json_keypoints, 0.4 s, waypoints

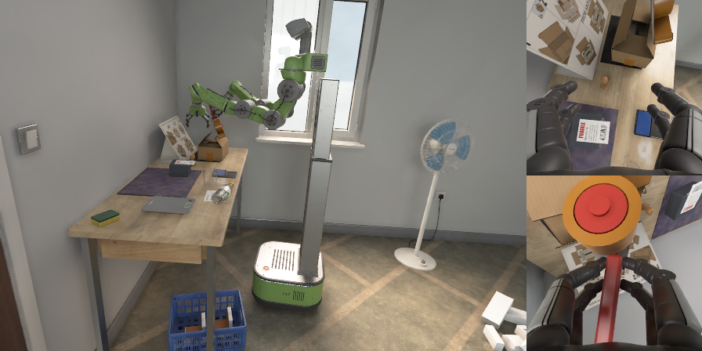R 648 -417 314, 52 33 -79, -1 92 38, 16, tips 19 -15 147, 18 17 146, -18 14 145, -18 -18 146. L 652 -62 305, 16 -55 -82, -96 -27 -1, 104, tips 18 60 147, 18 -60 147, -18 -61 147, -18 60 146. Base. Camera 20 1804 657, 10 -94 -33, -99 -13 6
{"right": {"points": [585.9, -456.3, 408.1, 648.5, -433.4, 306.7, 648.1, -400.2, 320.3], "thumb": [18.9, -14.7, 146.6], "index": [18.4, 17.1, 146.2], "middle": [-18.4, 13.6, 144.7], "ring": [-18.4, -18.1, 146.5]}, "left": {"points": [633.4, 3.2, 403.7, 592.5, -79.2, 304.7, 712.2, -45.7, 305.4], "thumb": [18.2, 60.0, 146.5], "index": [18.4, -60.3, 147.0], "middle": [-18.4, -60.5, 147.1], "ring": [-18.4, 60.4, 146.4]}, "base": [0.0, 0.0, 0.000]}

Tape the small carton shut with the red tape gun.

{"right": {"points": [585.1, -456.3, 408.2, 647.0, -427.8, 308.9, 646.8, -408.5, 316.5], "thumb": [18.5, 10.6, 133.4], "index": [18.4, -18.4, 126.7], "middle": [-18.4, -15.3, 131.1], "ring": [-18.4, 17.5, 126.3]}, "left": {"points": [632.9, 4.0, 403.9, 592.1, -78.7, 305.0, 712.0, -45.0, 305.8], "index": [18.4, -60.6, 146.9], "middle": [-18.4, -60.8, 147.0], "ring": [-18.4, 60.3, 147.1]}, "base": [14.1, -75.8, -0.158]}
